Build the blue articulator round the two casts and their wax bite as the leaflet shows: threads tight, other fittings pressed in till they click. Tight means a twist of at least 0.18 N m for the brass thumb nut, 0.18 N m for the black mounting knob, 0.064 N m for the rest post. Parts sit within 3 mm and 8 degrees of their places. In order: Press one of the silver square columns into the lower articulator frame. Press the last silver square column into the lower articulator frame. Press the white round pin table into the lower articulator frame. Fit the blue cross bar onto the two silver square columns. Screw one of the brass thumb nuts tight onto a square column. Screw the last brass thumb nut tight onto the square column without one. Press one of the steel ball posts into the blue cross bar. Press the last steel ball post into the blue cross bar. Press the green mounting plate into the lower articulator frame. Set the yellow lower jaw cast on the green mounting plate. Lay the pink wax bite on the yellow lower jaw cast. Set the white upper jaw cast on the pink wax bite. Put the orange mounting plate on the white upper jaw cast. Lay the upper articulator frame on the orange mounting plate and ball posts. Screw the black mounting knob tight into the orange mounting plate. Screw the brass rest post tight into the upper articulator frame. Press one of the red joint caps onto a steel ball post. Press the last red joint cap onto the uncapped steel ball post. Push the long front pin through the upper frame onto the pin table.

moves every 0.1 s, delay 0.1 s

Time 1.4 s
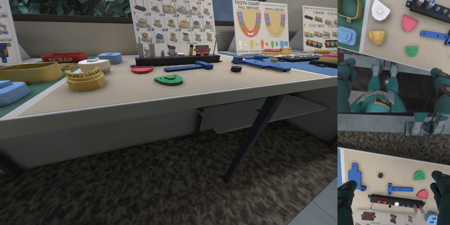C534 R546454316500600500412500452126t500425646i512574647m488574647e611430302 L476459317500600500588500547126t500575645i512426647m488426647e421422271 E472534

hold
R500498500 L500497500
R500492499e501490496 L500491499e501496500
R501484499501500500500e503479491 L501484499501500500500e502489500
R501478499e504470486 L501477499e503483498
R501473499501500501500e502464481 L501472499501500501500e505480497
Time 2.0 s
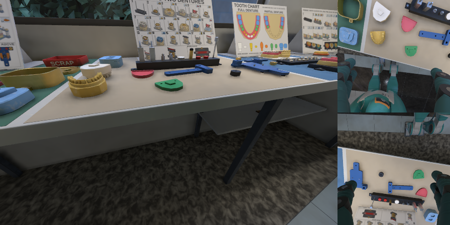C534 R546448305500600501412501453126t500425646i512574647m488574647e611421287 L475452307499600501588500547126t500575645i512426647m488426647e421418261 E472534

R501475499e502464482 L500475499e505479496
R501476499e502464482 L500476499e504477495
R500478500501500500500e501463481 L501478500e504477494
R500478500e501462479 L501478500e505477493
R501479499e500462479 L501479499501500500500e505478493
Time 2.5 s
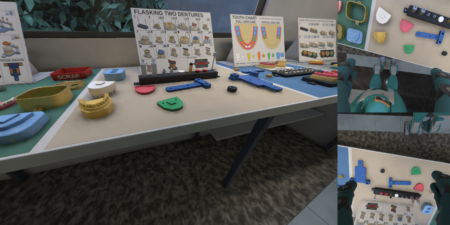C533 R550444304499600502412501452126t500425646i512574647m488574647e615412277 L479448306498600502588500548126t500575645i512426647m488426647e428416257 E472534

R501480499e499461478 L500479499e505478492
R501480500501500501500e497459476 L500480500e507478491
R500480500e495457474 L500480500e510478490
R500481500500500500500e491455473 L500481500e512478488
R500484502e486454474 L499486501499500500500e513481488
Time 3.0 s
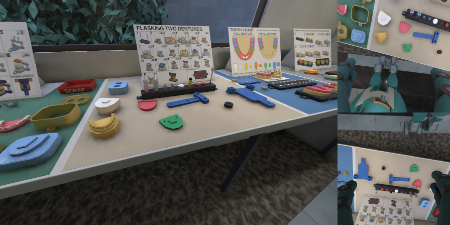C534 R551452304499600502411500454126t500425646i512574647m488574647e613406263 L480455307498600503589500546126t500575645i512426647m488426647e433422255 E472534

R499491504499500499500e482457477 L499494503e515487488
R498499505499500499500e483472486 L498502504498500499500e509497494
Re491489495 L498505503e503503499
R499504502499500500500
hold
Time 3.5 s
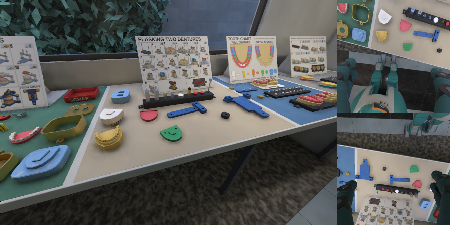C534 R550463308500600499413500451126t500425646i512574647m488574647e608406261 L479468308500600500587500549126t500575645i512426647m488426647e439432250 E472534

L501496499
R501498498
E488495
E462484
E433471
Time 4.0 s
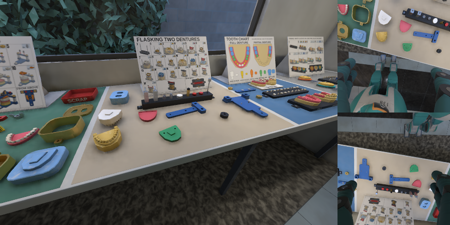C534 R550462308500600500413500450126t500425646i512574647m488574647e608406261 L479467307499600500587500550126t500575645i512426647m488426647e439432249 E469533

E417463
E422466
E448477
hold
hold
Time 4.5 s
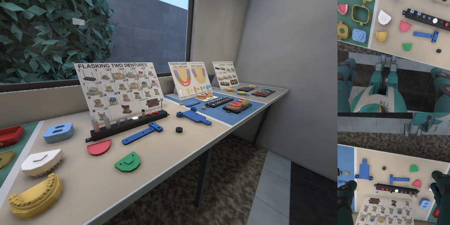C524 R518460318500600500435500424126t500425646i512574647m488574647e588404294 L451465295499600500565500576126t500575645i512426647m488426647e433430226 E449524

hold
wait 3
E501500
E512500
E534500
E563500
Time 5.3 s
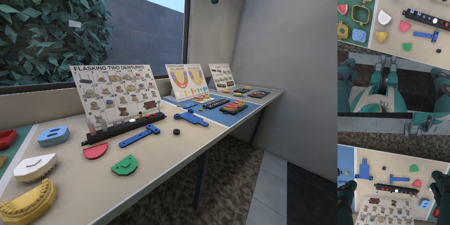C523 R516461319500600500437500422126t500425646i512574647m488574647e587405296 L450466293499600500563500577126t500575645i512426647m488426647e433430224 E453524

E592500
E619500
E641500
E656500
E665500
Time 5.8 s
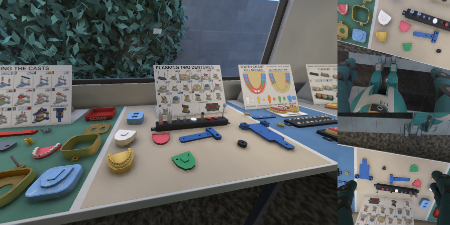C524 R557464300500600500407500462126t500425646i512574647m488574647e609408246 L487469309499600500593500538126t500575645i512426647m488426647e439433257 E493524

E667500
E661500
E648500
E630500
E605500
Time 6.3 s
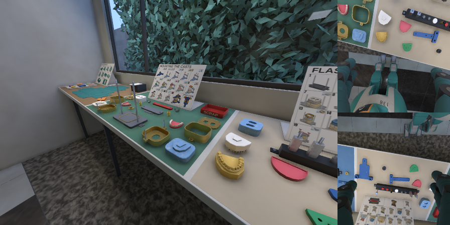C524 R597465233500600500411500545126t500425646i512574647m488574647e590409158 L559470292500600501589500454126t500575645i512426647m488426647e488435294 E540524

E576500
E544500
hold
hold
hold
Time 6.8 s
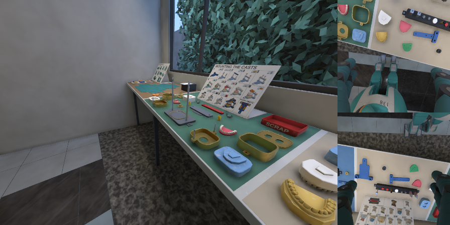C525 R585465195500600500436500577126t500425646i512574647m488574647e549409130 L573470265500600501564500423126t500575645i512426647m488426647e509434295 E552524

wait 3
E498500
E483501
E454504
E420507
E390509
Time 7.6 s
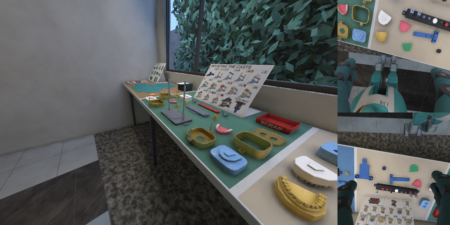C524 R587464196500600500435500576126t500425646i512574647m488574647e552408130 L574469265500600501565500424126t500575645i512426647m488426647e510434294 E545524

E372510
E368510
E381509
E408507
E444504
